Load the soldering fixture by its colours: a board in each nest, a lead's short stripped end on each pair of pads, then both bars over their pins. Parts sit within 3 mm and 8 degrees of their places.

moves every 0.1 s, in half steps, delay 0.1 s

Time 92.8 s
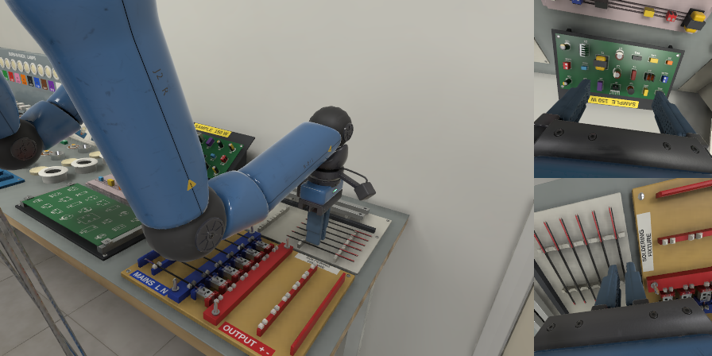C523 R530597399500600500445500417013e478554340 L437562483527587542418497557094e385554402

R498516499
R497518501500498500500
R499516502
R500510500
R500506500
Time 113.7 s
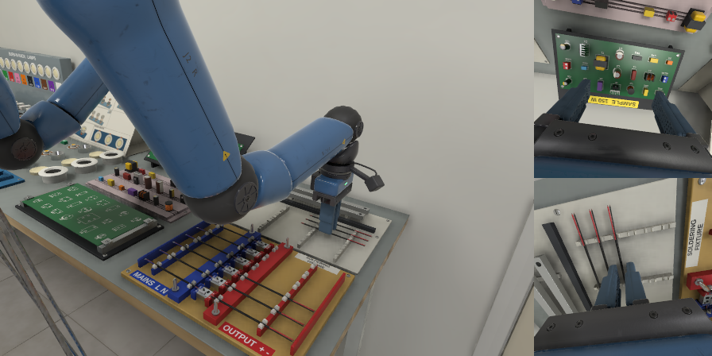C523 R538601413500600500445500416013e487548352 L437562483527587542418497557094e385554402

R500506500
hold
hold
R500498500500498500487
hold
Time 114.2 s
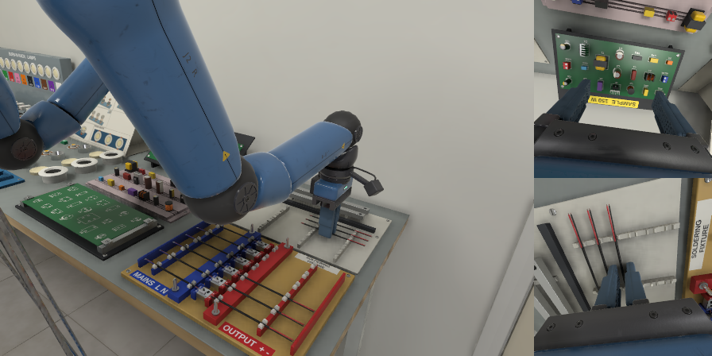C523 R538602413500600500445500416013e487548352 L437562483527587542418497557094e385554402

hold
hold
hold
hold
R500498500
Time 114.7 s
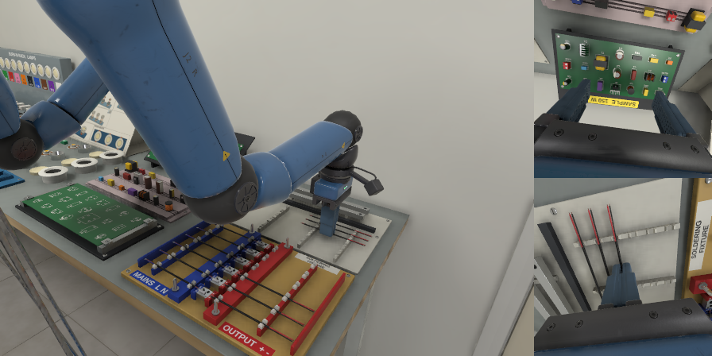C523 R539602413500600500446500416003e487548352 L437562483527587542418497557094e385554402

R501486498
R496470495
R485456479
R471452457
R457468434
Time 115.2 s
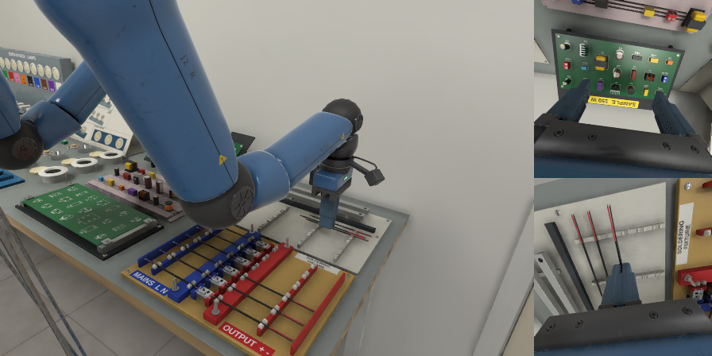C523 R536594410501600500446501416002e486549350 L437562484526587542418497557094e385554402

R445488419
R439498410
R439500410
R441502411500502500500
R441504414501502498500
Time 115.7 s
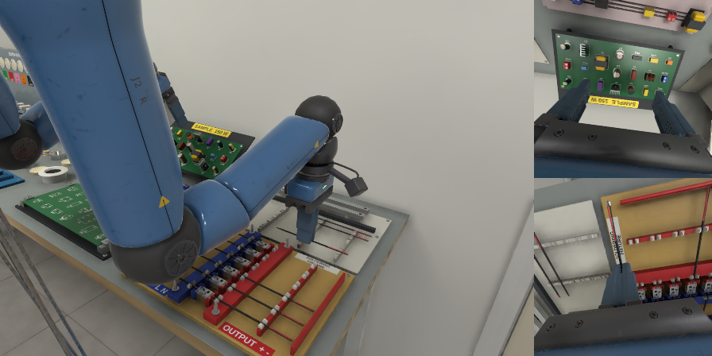C523 R520592385501600501445501416002e468557328 L437562483527587542418497557094e385554402

R448508426500500500500
R458512439
R473518461498500503500
R489522481
R497518493
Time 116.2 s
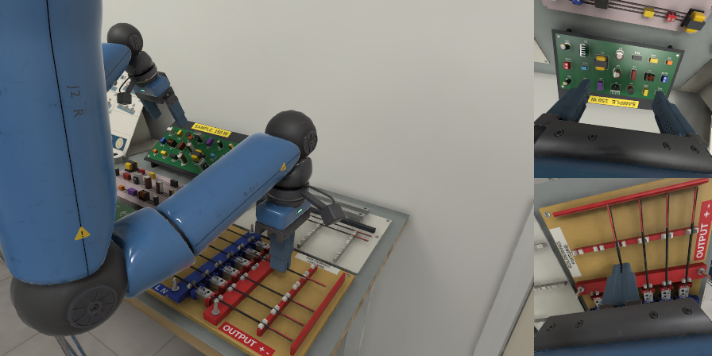C523 R510595371500600501445500416002e456557316 L437562483527587542418497557094e385554402

R500510500
hold
hold
hold
R500504500
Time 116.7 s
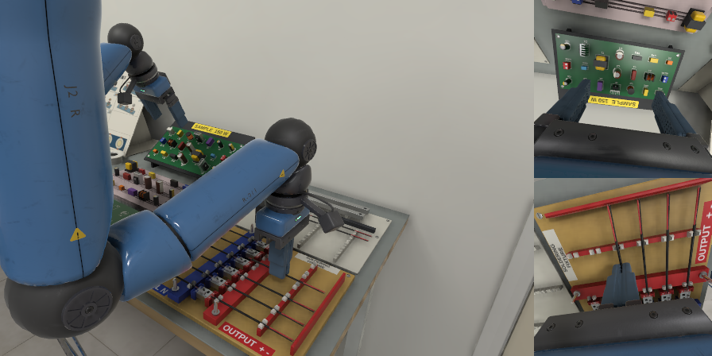C523 R510597371500600500445500416002e456557315 L437562483527587542418497557094e385554402

R500508500
R500512500
R498512499
R498510499
R500506500500500500511
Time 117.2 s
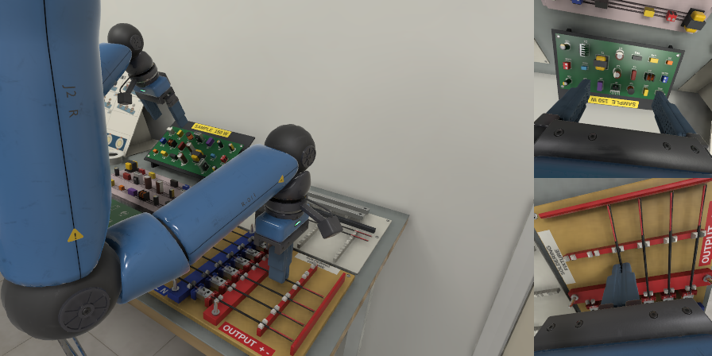C523 R510600371500600500445500416002e456557315 L437562483527587542418497557094e385554402

hold
R500500500
hold
R500498500
R502484501
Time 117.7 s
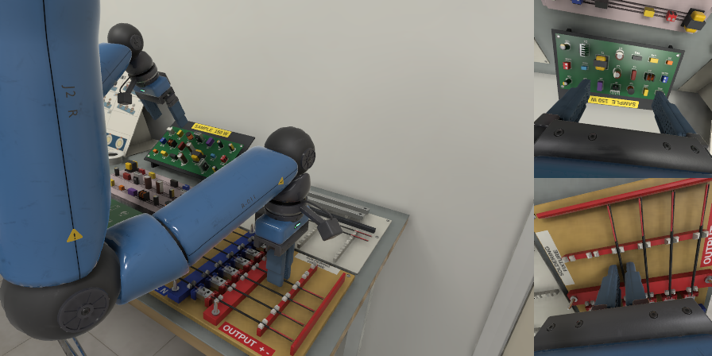C523 R510600371500600500445500416013e456557315 L437562483527587542418497557094e385554402

R505468508
R521464533
R541468562
R555482581
R561494590
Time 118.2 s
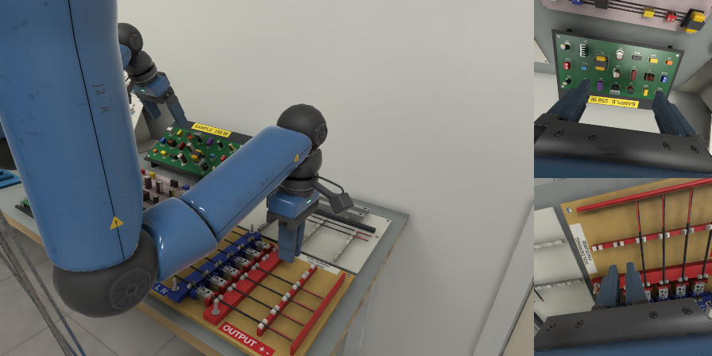C523 R518592383500600500445500416013e467557326 L437562483527587542418497557094e385554402

R561498590
R561498590
R559498589
R559500589
R554506578
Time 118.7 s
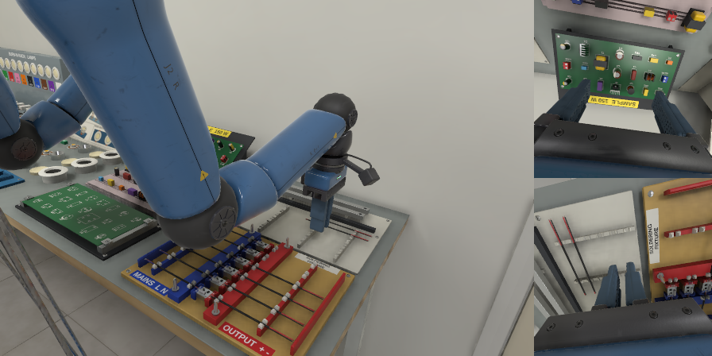C523 R533592406499600500445500416013e481552344 L437562483527587542418497557094e385554402

R542512563
R527520539
R512522518501500498500
R504516505
R500508500
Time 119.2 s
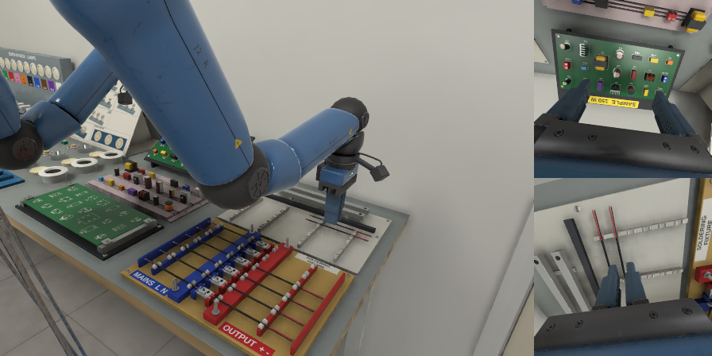C523 R542597418500600500445500416013e491545356 L437562484526587542418497557094e385554402

hold
hold
hold
R500508500
R500516500
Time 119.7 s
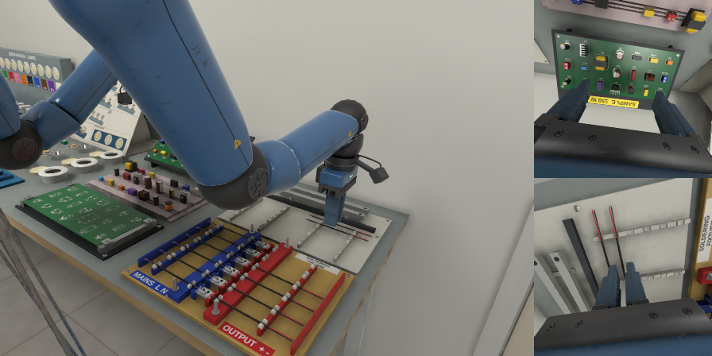C523 R542598418500600500445500416013e491545356 L437562483527587542418497557094e385554402

R498518499
R498516499
R500512500
R500506500
hold
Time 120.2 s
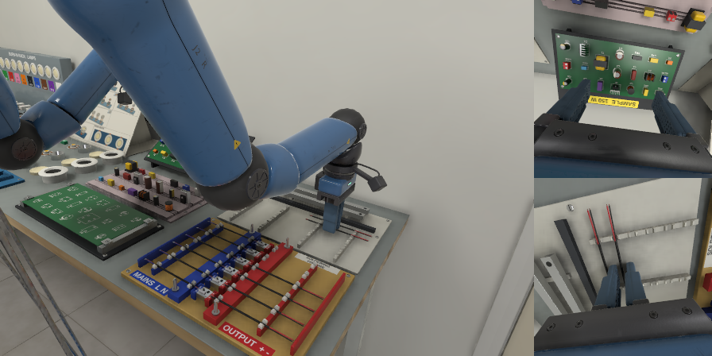C523 R541602418500600500445500416013e491545356 L437562483527587542418497557094e385554402

hold
R500500500500500500487
hold
hold
hold
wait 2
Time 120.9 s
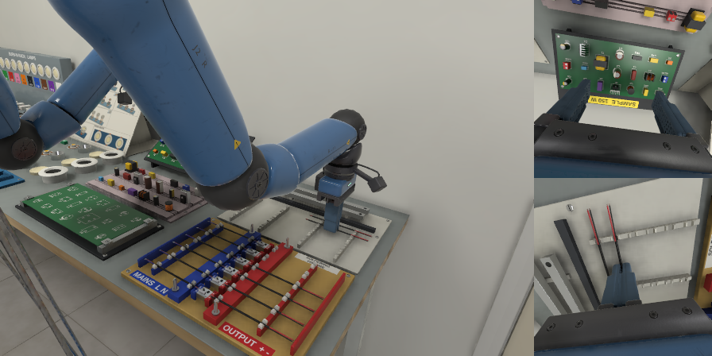C523 R541602418500600500445500416003e491545356 L437562483527587542418497557094e385554402

R501492498
R501480498
R492464490
R480452472
R466458449
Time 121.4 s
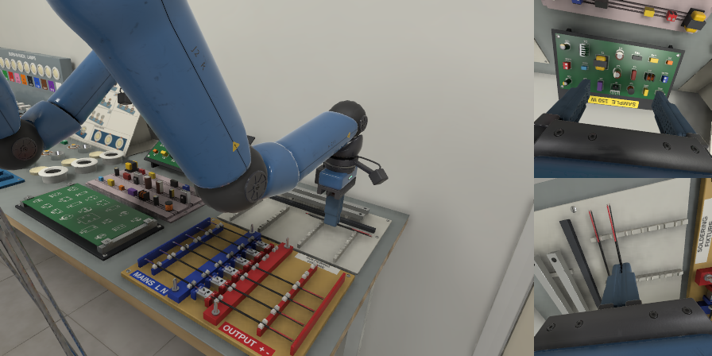C523 R540595415500600500445501416002e489546354 L437562484526587542418497557094e385554402

R453476429
R444492418
R441500414
R441502414
R443502415
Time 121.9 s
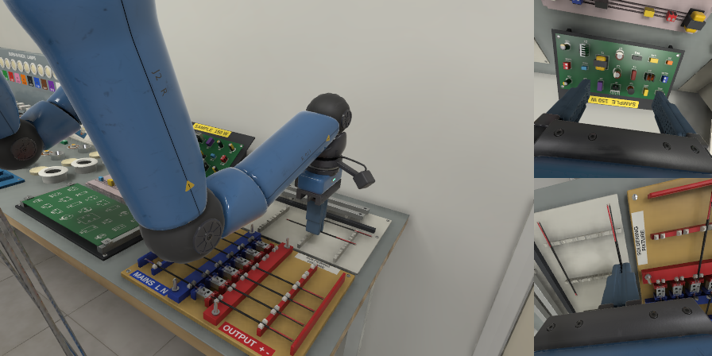C523 R525592394500600501445501416002e474555335 L437562483527587542418497557094e385554402

R448504423
R457510434
R468516453
R483522475
R493520488
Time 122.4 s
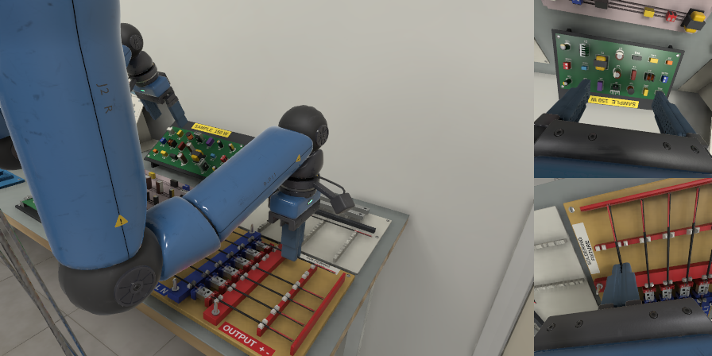C523 R515595378500600500445500416002e462557322 L437562483527587542418497557094e385554402

R499512497
R500506500
hold
hold
hold
R500502500
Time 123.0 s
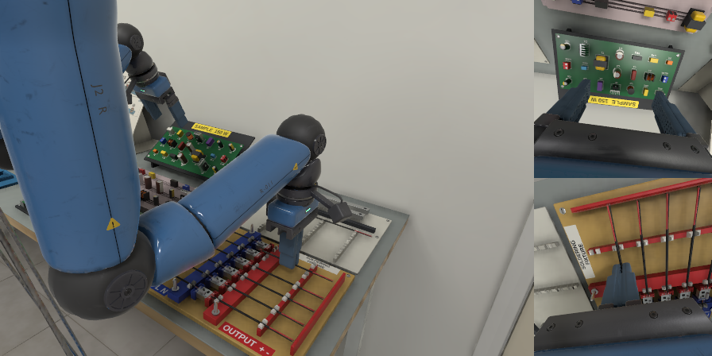C523 R515597378500600500445500416002e462557321 L437562483527587542418497557094e385554402

R502508501
R500512500
R500512500
R500510500
R500506500500500500511
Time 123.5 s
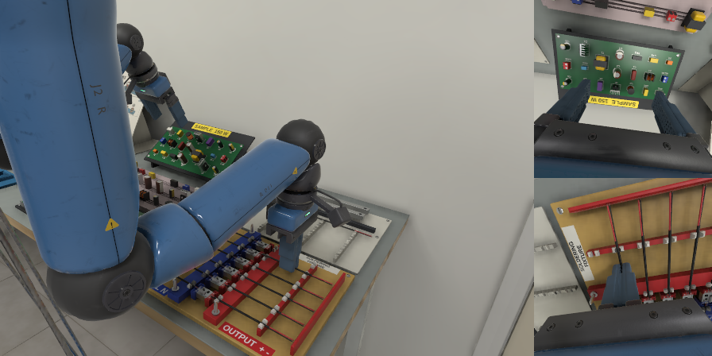C523 R515599378500600500445500416002e462557321 L437562483527587542418497557094e385554402

hold
hold
hold
R500498500
R499484502
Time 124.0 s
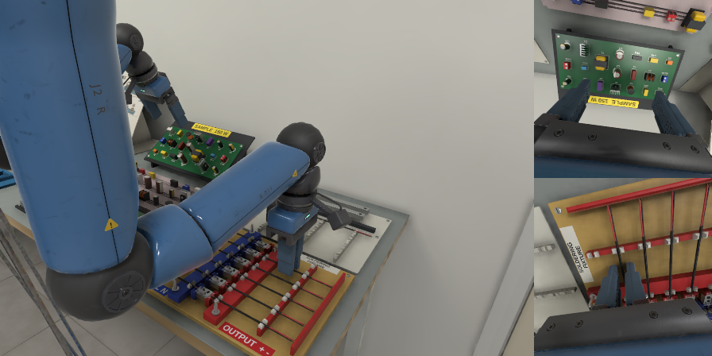C523 R515600378500600500445500416013e462557321 L437562483527587542418497557094e385554402

R505470508
R521464530
R539468557
R551480576
R557494585
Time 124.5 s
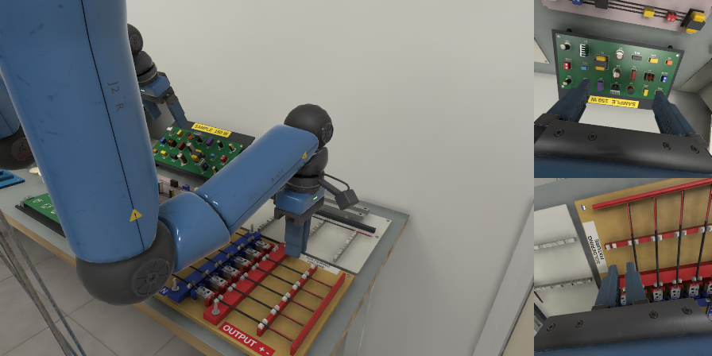C523 R521592387500600500445500416013e471556332 L437562483527587542418497557094e385554402

R557498588
R557498588
R559498586
R558500583
R550506573
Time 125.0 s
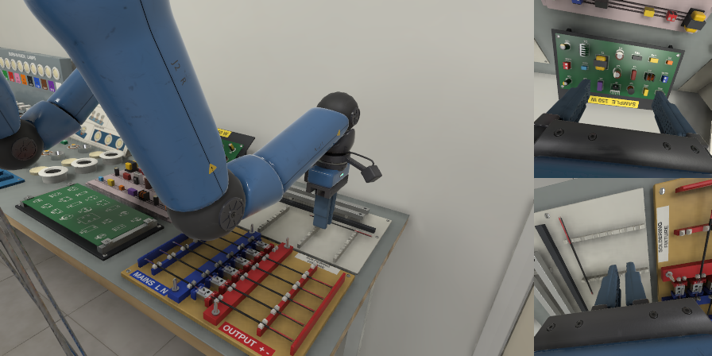C523 R537592411500600500445499416013e488547353 L437562483527587542418497557094e385554402

R540514560
R525520538
R511522517
R502516504
R500508500
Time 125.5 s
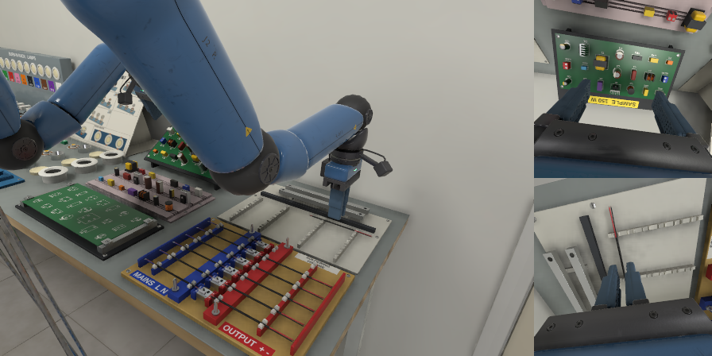C523 R544597423500600500445500416013e494541361 L437562484526587542418497557094e385554402

hold
hold
hold
R500508500
R500516500
